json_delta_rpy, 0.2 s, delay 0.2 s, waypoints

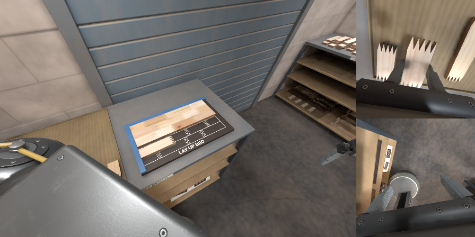R 505 -330 231, 0 0 -100, 0 -100 0, 110. L -97 608 71, 0 0 -100, 82 -57 0, 47. Base. Head 29 49. Camera 118 37 646, 58 32 -75, 48 -88 0

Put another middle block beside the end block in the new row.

{"right": {"position": {"x": 0.4, "y": 0.2, "z": 0.0}}, "left": {"position": {"x": 76.7, "y": -14.9, "z": 0.0}, "rotation": {"roll": -0.3, "pitch": -0.2, "yaw": -9.9}, "grip": 0.30}, "base": {"forward": -0.1, "left": 0.0, "turn_left": 0.0}}
